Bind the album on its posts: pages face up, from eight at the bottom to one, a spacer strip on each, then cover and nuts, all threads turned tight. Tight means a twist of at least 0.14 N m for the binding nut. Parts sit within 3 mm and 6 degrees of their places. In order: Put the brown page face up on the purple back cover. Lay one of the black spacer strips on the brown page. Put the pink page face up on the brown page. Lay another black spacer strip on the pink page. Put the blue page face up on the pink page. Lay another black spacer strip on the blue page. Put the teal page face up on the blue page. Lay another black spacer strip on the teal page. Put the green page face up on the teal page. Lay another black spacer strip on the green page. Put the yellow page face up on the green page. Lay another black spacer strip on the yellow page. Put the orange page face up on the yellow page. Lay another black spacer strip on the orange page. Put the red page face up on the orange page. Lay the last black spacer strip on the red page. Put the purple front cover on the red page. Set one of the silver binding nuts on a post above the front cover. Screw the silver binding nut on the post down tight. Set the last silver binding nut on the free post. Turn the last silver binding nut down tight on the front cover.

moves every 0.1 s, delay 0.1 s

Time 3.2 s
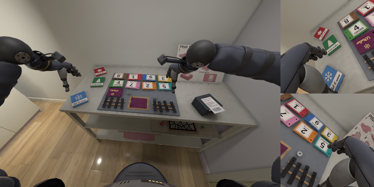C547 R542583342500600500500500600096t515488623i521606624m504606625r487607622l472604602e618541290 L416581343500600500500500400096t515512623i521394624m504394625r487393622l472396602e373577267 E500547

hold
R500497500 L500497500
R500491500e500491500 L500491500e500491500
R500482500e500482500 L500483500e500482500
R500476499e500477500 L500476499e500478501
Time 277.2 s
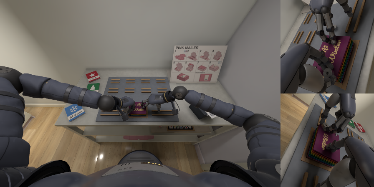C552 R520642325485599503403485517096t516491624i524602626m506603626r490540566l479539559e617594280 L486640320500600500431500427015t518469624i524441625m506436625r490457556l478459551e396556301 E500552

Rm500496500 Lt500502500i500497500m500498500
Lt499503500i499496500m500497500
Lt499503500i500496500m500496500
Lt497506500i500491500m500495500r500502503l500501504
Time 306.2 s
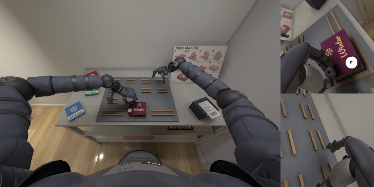C552 R540636388499600501429499570096t516491624i524602626m507602626r490540566l479539559e597585302 L485639335499600500400499496019t515470624i524437625m506437624r490458556l478458551e396565300 E500552

L501500499499547500500e530513517
L501500499499551500500
L501501499500553499500e542503521
L500500499500554500500
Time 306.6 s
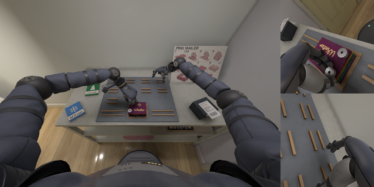C552 R540636388499600501429499570096t516491624i524602626m507602626r490540566l479539559e597586302 L486639335499600500419500558019t515471624i524437625m506437625r490458556l478458551e408571306 E500552

L500500499500555500500
L500500500500554501500e546497514
L500500500501554501500
L500500500501554501500e537491508
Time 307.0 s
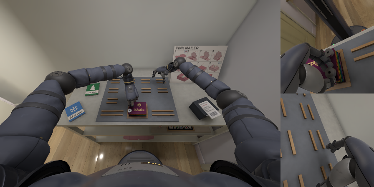C552 R540636388499600501429499570096t516491624i524602626m507602626r490540566l479539559e596585302 L486639334501600499485501599019t515471624i524437625m506438624r490458556l478458551e427570314 E500552

L500500500501554500500
L500500500501553500500e525489505
L500500500501549501500
L500500501501536501500
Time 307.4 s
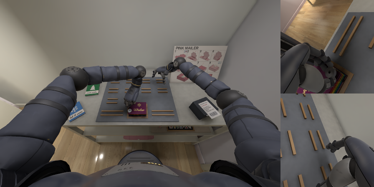C552 R540636388499600501429499570096t516491624i524602626m507602626r490540566l479539559e596586302 L486640334501600499559500581019t516471624i524436625m506437624r490458556l478458551e440567316 E500552

L500500501501522501500
L500500501501510500500
hold
Lt499491497i499506499r499499499
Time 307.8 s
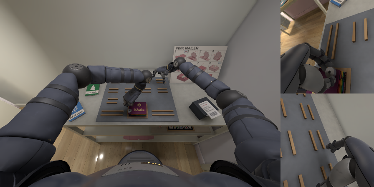C552 R540636388499600501429499570096t516491624i524602626m507602626r490540566l479539559e596586302 L486640335500600500584500554019t516470624i524436625m506437625r490458556l478458551e443565317 E500552

hold
Lt499494498i499505499m500502499
Lt500498500i500502499m500501500r501500500
L500500500500498500500t501501501i500499500m500499500
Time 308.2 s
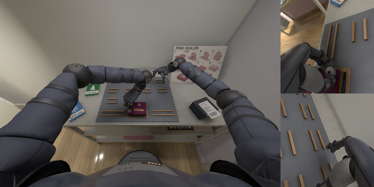C552 R540636388499600501429499570096t516491624i524602626m507602626r490540566l479539559e596586302 L486640335500600500584500554019t515470624i524436626m506437625r489457556l478458551e442565317 E500552

L500500500500489500500t501502500i500498500m500498500
L500501500500477500500t500503500i500497500m500497500r500501500e496504499
L499501500500463500500t500504500i500496500m500496500
L499500500500453500500
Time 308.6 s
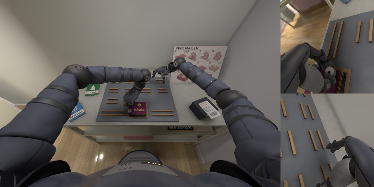C552 R540636388499600501429499570096t516491624i524602626m507602626r490540566l479539559e596586302 L486640335500600500574500567024t515472624i524434626m506434625r491457556l478458551e442566317 E500552

L499500500500448500500r500501502l501502502e476509496
L499500500500447500500m500499500r500501506l500501503
L500500500500446500500t500501500m500499500l501502505e463505492
L500500499500446499500l500501504
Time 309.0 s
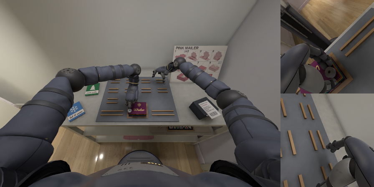C552 R540636388499600501429499570096t516491624i524602626m507602626r490540566l479539559e596585302 L486640335500600500510500600030t515475625i524431626m506431625r491459558l478459553e433570315 E500552

L499499499500447499500r499500502
L499500499500447500500r499500502l500500502e453500482
L500500500501447500500
L500500500501447500500r500500502l500500502e457493479
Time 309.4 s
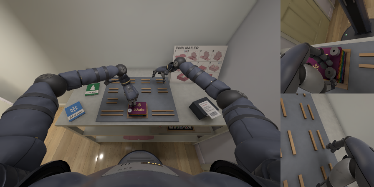C552 R540636388499600501429499570096t516491624i524602626m507602626r490540566l479539559e597585302 L486640335499600500435500576031t515476625i524431626m506431625r490459563l478460557e414571309 E500552

L500500499501449499500r500500502
L500499499501451499500e469481483
L500500499500458500500r500501501
L500499499500466500500r500501501l501501501e491478496
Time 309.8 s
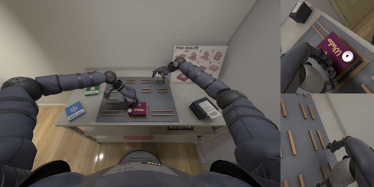C552 R540636388499600501429499570096t516491624i524602626m507602626r490540566l479539559e597585302 L486640335499600500401499511031t515476625i524431626m506431625r490459565l478460559e399566301 E500552

L501500499500471500500
L501500498500471499500e491501493
L500500498500469499500e490526488
L499500500500467500500e491541485
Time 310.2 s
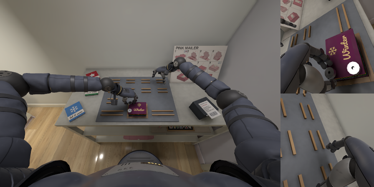C552 R540636388499600501429499570096t516491624i524602626m507602626r490540566l479539559e596585302 L486640334499600500406499465031t515476625i524431626m506431625r490460566l479461560e395561299 E500552

L499500501500465500500t500495500i500506500m500503501e497547485
L500500501501458500500t500494500m500504501e506550488
L500500501501450501500i500507500m500505500
L501500501501446501500t500495500m500506500
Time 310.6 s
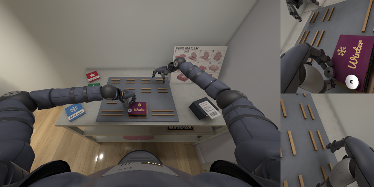C552 R540636388499600501429499570096t516491624i524602626m507602626r490540566l479539559e597586302 L486640334500600499437499422024t515473625i524435626m506433626r490460566l479461560e393580293 E500552

L500499501501447500500t500497499i499503499m500502499l500500499
L500500501500454500500t502492497i499504498m500503498r500499498l500499498
L500500500500464501500t502489497i499505498r500500497l501500497e533516511
L500500500500480501500t502490497r500500497l501499497
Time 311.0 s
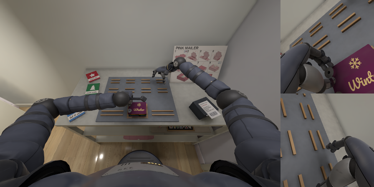C552 R540636388499600501429499570096t516491624i524602626m507602626r490540566l479539559e596585302 L485640335501600500507500400020t514471624i524437626m506436625r490460566l478461559e406593296 E500552

L501499500500497501500t502491498m500503499r500500497
L500499500500518501500t502493498r500500497l501500498
L500500500500535501500r500500497l500500498
L500500500500546500500t501492498r500500497l500500498e463475489
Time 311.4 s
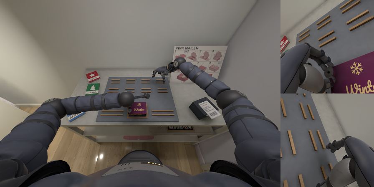C552 R540636388499600501429499570096t516491624i524602626m507602626r490540566l479539559e596586302 L486640335500600500514500401019t515470624i524437625m506436625r490460562l479460556e408594297 E500552

L500500500500552500500t500491498r500499497l500500498
L500500499499553500500t500490498i499506499l500499498
L500500499499552500500m500503499r500499498l500499498e479465498
L501500499499545499500r500499498e489458507
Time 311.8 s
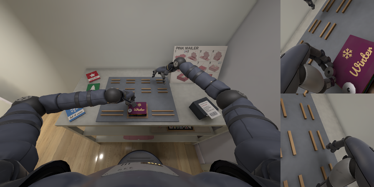C552 R540636388499600501429499570096t516491624i524602626m507602626r490540566l479539559e597586302 L486640335499600500446499416019t516470624i524437626m506436625r490459558l479460553e395583293 E500552

L501500499500537498500l500499499e499454513
L500500500500532499500t500492498i499505498m500503499r500499499l500499499
L500500500500531500500t500493498i499504499m500502500r500498499
L500500500500531500500r500499500
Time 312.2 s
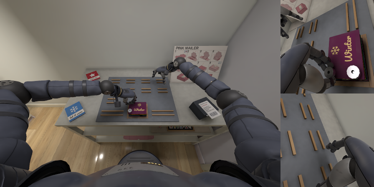C552 R540636388499600501429499570096t516491624i524602626m507602626r490540566l479539559e597585302 L486640334499600500408499460019t515470624i524437626m506436625r490458557l478459551e393566297 E500552

L500500500499532500500l501500501e510501508
L500500500499534500500
L501500500500540499500t500492498i499505498
L501500500500546499500e527514515
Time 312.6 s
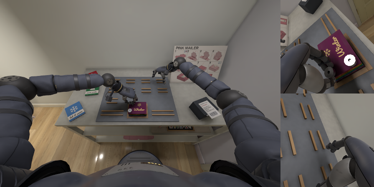C552 R540636388499600501429499570096t516491624i524602626m507602626r490540566l479539559e597585302 L486639335499600500400499506019t515470624i524437626m506436625r490457557l479458552e398566301 E500552

L501500500500551500500t500491498m500503499
L501500500500553500500t500490497i499506498l500500499e544503523
L501500499500554500500r499500499
L501500499500554501500
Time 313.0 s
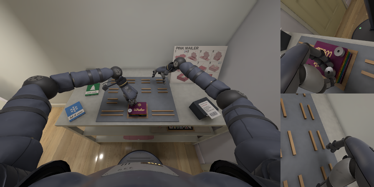C552 R540636388499600501429499570096t516491624i524602626m507602626r490540566l479539559e597586302 L486640335500600500429500570019t515471624i524437625m506437625r490457557l479458552e412571308 E500552

L501500499500554501500e547496515
L501499500500554501500
L501499500501555501500
L501500499501555501500e532491506
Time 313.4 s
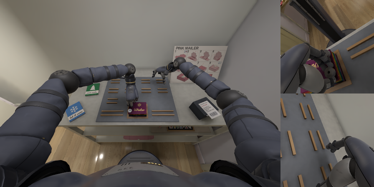C552 R540636388499600501429499570096t516491624i524602626m507602626r490540566l479539559e597586302 L486640335501600500500500600019t516471624i524437625m506437625r490458556l478458551e431570314 E500552

L500500500501554501500
L500499500501551501500e520487504
L500499500501538501500
L500500500500524501500t498490498i499506499r500499500
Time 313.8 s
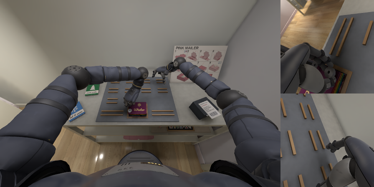C552 R540636388499600501429499570096t516491624i524602626m507602626r490540566l479539559e596585302 L486640335501600500570500571019t516470624i524437625m506437625r490458556l478458551e441566317 E500552

L500500500500512500500
Lt498492498i499505499
L500500500501501500500t498491497i499506498
Lt498493498i500505499m501502499
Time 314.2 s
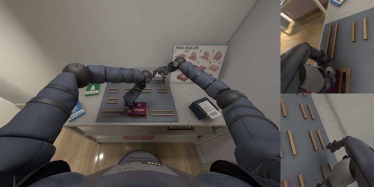C552 R540636388499600501429499570096t516491624i524602626m507602626r490540566l479539559e596585302 L486640335500600499584500554019t515470624i524437626m506437625r490457556l478458551e443564317 E500552

Lt499495499i500503499m500501499
Lt500498500i500501500m500501500
L500500500500499500500t501500500i499499500m499500500
L500500499500491500500t501502500i499498500m500498500
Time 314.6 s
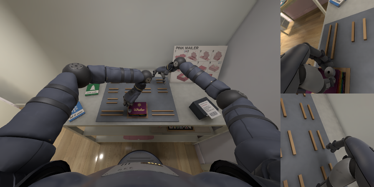C552 R540636388499600501429499570096t516491624i524602626m507602626r490540566l479539559e596585302 L486640335500600500585500553020t514471624i525437626m506436625r490457556l478458551e443564317 E500552

L500500499500480500500t500503500i499497500m500497500
L500500500500465500500t500504500i500496500m500496500e491507498
L500500501500454500500t500504500i500494500m500496500r500500503l500501501
L499500500500448500500i500496500r500502506l501502505e477509496
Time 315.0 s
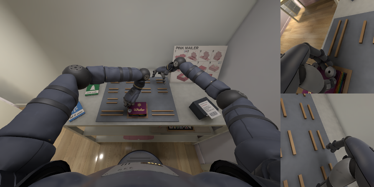C552 R540636388499600501429499570096t516491624i524602626m507602626r490540566l479539559e596585302 L486640335500600500566500575026t515474624i524433626m506433626r490457556l478458551e441567317 E500552

L499500500500447500500t500501500i500499500r500501504l500501504
L499499500500447500500r500502505l500501503e465506493
L499500500500447500500l501502503
L499500499501446500500m501500500r500502504e453502486
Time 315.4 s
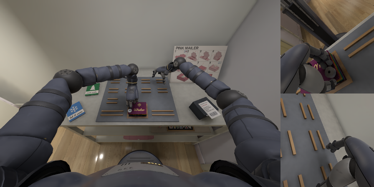C552 R540636388499600501429499570096t516491624i524602626m507602626r490540566l479539559e596586302 L486640335500600500494500600031t515476624i524430626m506430625r490458562l478460555e430570314 E500552

L499500499501446500500r500500502l501501502
L500499500501447499500r500500502l500500501e453498480
L500499500500447499500l500499501
L499499499500448499500e460490479
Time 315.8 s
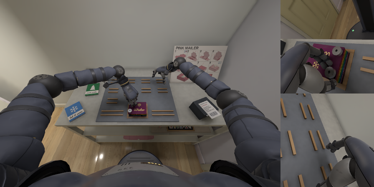C552 R540636388499600501429499570096t516491624i524602626m507602626r490540566l479539559e597586302 L486640335499600500424499565031t515476624i524430626m507430625r490460565l479462558e410571308 E500552

L500500499501450500500l500499501
L500499499501457500500e479478489
L500499499501465499500
L500500499500470499500
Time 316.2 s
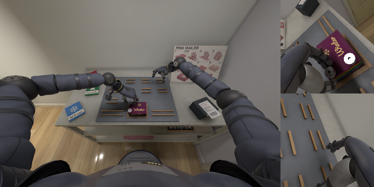C552 R540636388499600501429499570096t516491624i524602626m507602626r490540566l479539559e597585302 L486640335499600500400499499031t515476624i524430626m507430625r490460566l478461559e397565301 E500552

L501500498500471500500e493497495
L501500499500470500500e491520490
L501500499500468500500e491538486
L499500501500466500500t500497500i500505500m500503500e495544485
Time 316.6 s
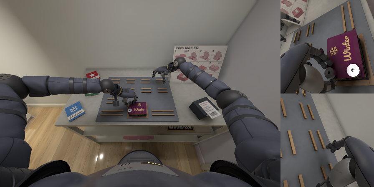C552 R540636388499600501429499570096t516491624i524602626m507602626r490540566l479539559e596585302 L486640334499600500410499456031t515476624i524430626m507430625r490460566l478461559e394564298 E500552

L499500501501459500500t500495500i500507500m500505500e504549487
L500500501501451500500t500495500i500507499m500505500
L501499501501446500500t500495500i500505499m500505500
L500499501500446501500t500496500i500502500m500505500
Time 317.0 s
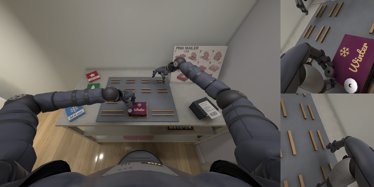C552 R540636388499600501429499570096t516491624i524602626m507602626r490540566l479539559e597586302 L486640334500600499450500413022t515472624i524436626m507434626r490460566l478461559e395583293 E500552

L500500501500453501500t501497499i499503499m500501499
L500500500500462501500t502492498i499505499m499503498r500500498l501500498
L500500500500477501500t502489497i499506498m499503498r500500497
L500500500500494501500t502491498i499504499l501500497
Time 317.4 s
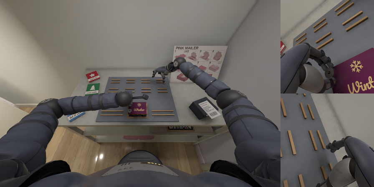C552 R540636388499600501429499570096t516491624i524602626m507602626r490540566l479539559e596585302 L485640335501600500517499401020t514472625i524437626m507436625r490460566l479461559e409595297 E500552

L500500500500514501500t502492498i499505499r500500497e488490500
L500500500500531500500r500500497l500500498
L500500500500544500500r500500497l500500498
L500500500500551500500t500490497r500500497l500499498e463473487
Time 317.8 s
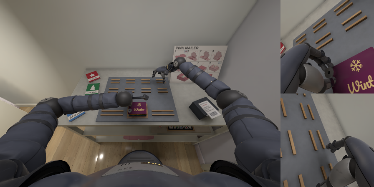C552 R540636388499600501429499570096t516491624i524602626m507602626r490540566l479539559e596585302 L486640335500600500503500400019t516471624i524438626m506437625r490460562l479461556e406592297 E500552

L500500499500553500500t500489497i499506498m500503499l501499498
L500500499499552499500t499489497r500499497l501499498e477465496
L500500499499546499500i499507498l500499498e488458506
L500500500500538499500r500499498e497455512
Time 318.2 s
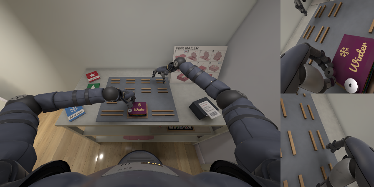C552 R540636388499600501429499570096t516491624i524602626m507602626r490540566l479539559e597586302 L486640334499600500433499425018t515470624i524437626m506437625r490460559l479460553e393580293 E500552

L500500500500533499500t500491498l500499499e505460514
L500500500499531499500t500493499i499505499m501502500r500499499l500499499
L500500501500531500500r500498499
L500500500500532500500
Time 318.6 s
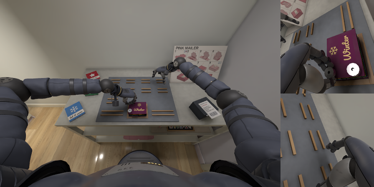C552 R540636388499600501429499570096t516491624i524602626m507602626r490540566l479539559e596586302 L485640335499600500405499468019t515471624i524438626m506437625r490459557l478458551e394564298 E500552

L500500500500533500500t499491498i499506498l500500501e512508508
L500500500499539500500t499490497m500503499
L500500500500545500500t499491498
R500500500 L500500500500550499500t499491497i499507498l500500499e533512518
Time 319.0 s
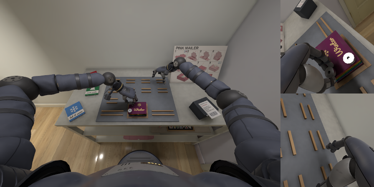C552 R540636388499600501429499570096t516491624i524602626m507602626r490540566l479539559e597585302 L486640335499600500402499518019t515471625i524437626m507437626r490457557l478458552e399567302 E500552

L500500500500553500500t500490497m500504498
L500500500500554501500r499500499e547503522
L501500500500554501500
L500500500500555501500e547496516
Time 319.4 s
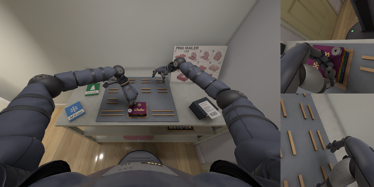C552 R540636388499600501429499570096t516491624i524602626m507602626r490540566l479539559e597585302 L486640335500600500441500581019t515471624i524437626m507437625r490457556l478458551e415571310 E500552

L500500500500555501500
L500500500500554501500e541491510
L500500500500554501500
L500500500501554501500
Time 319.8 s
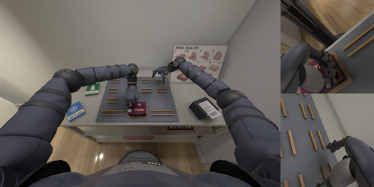C552 R540636388499600501429499570096t516491624i524602626m507602626r490540566l479539559e596585302 L486640335501600500516500599019t515471624i524437626m507437625r490457556l478458551e433569315 E500552

L500500499501552501500e519489503
L500500500501542501500
L500500500500527501500
L499499500500514500500
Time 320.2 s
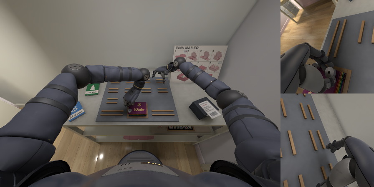C552 R540635388499600501429499570096t516491624i524602626m507602626r490540566l479539559e596585302 L486640335501600500577500563019t515471624i524437626m507437625r490457556l478458551e442565317 E500552

Lt499492498i499506498m500502499
L500500500t499493499m500502500r500500501l501500501
Lt499493498i499505499
Li499504499m500502500
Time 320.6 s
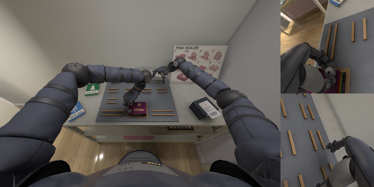C552 R540635388499600501429499570096t516491624i524602626m507602626r490540566l479539559e597585302 L486640335501600500585500553019t515471624i524438626m507437625r490457556l478458551e442564317 E500552

Lt500497499i499502499m500501499
Lt500501500i500500499m500500499r500500499l500500499
L500500499500493500500t500502500i500499500m500498500
L500500499500483500500t500503500i500497500m500497500
L500500500500468500500t500504500i500496500m500496500e494505499
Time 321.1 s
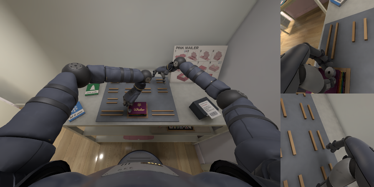C552 R540635388499600501429499570096t516491624i524602626m507602626r490540566l479539559e597585302 L486640335500600500582500557022t515473624i524436625m507435625r490457556l478458551e442565317 E500552

L499500500500456500500t500504500i500493500m500496500r500502502l500501501
L499500500500449500500t500502500i500495500r500502506l501502505
L499500500500447500500i499498500r500500505l501501504e472509495
L499499500500446500500r500500503l501502504
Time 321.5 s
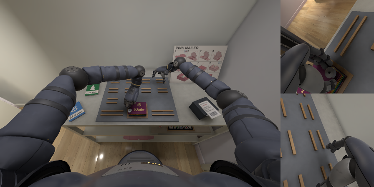C552 R540636388499600501429499570096t516491624i524602626m507602626r490540566l479539559e596585302 L485640334500600500537500593031t514476624i524430626m507431625r490459558l478459552e437568316 E500552

L500500500500447500500r500500502l501502503
L500500500500447500500r500500502e457504487
L500500499500446500500r500500502l500500502
L499499499501446499500r500500502e452498481
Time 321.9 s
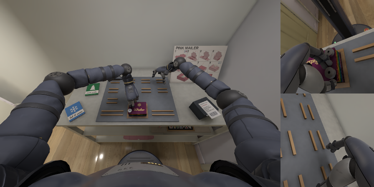C552 R540636388499600501429499570096t516491624i524602626m507602626r490540566l479539559e596585302 L486640335499600500459500591031t514477624i523430626m507431625r490459563l479462557e421571312 E500552

L499500499501447499500r500500502l500500501
L500500500501448500500r500500502l500500501
L500500500501450500500e469485483
L500499499501456499500r500501501l500499501e478474489
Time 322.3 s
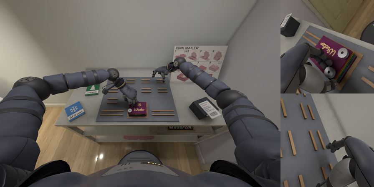C552 R540636388499600501429499570096t516491624i524602626m507602626r490540566l479539559e597585302 L486640335499600500406499535031t514477624i523430626m507431625r490459565l478462559e403570303 E500552

L500499499500464499500
L501500499500469500500
L501500499500471500500e493496495
L501500498500470499500e489518489
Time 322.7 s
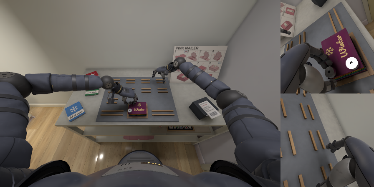C552 R540636388499600501429499570096t516491624i524602626m507602626r490540566l479539559e596586302 L485640335499600500402499479031t514477624i523430626m507431625r490460566l478461560e396560301 E500552

L500500499500467499500e490535486
L500500501500466500500t501499500i500501500m499501500e494542486
L500500501500461501500t501495500i500505500m499505500e502551486
L500500501501453501500i500505500m500505500
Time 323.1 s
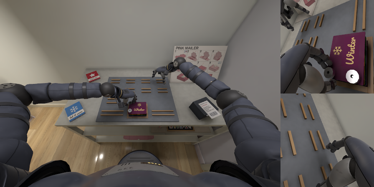C552 R540636388499600501429499570096t516491624i524602626m507602626r490540566l479539559e597586302 L486640334500600499422499438031t515476624i523430625m507431625r490460566l478461560e393572295 E500552

L500499501501447500500t500495500i500506500m500505500
L500499501501446500500t500496500i500505500m501500500
L500500500501451501500t500500499i500501500m500501500
L501500500500459501500t501496499i500502499m500503499r500500499l501500499
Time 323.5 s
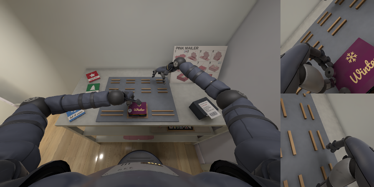C552 R540636388499600501429499570096t516491624i524602626m507602626r490540566l479539559e596586302 L485640335501600499484500401022t515472625i524436626m506435626r490460566l478461560e401590295 E500552

L501500500500474501500t502491497i499504498m499505498r500500497l501500497
Lt502490498
L500500500500510501500t502490498i499504499m500505498r500500497l501500497e492492501
L500500500500528500500r500500497l501500498
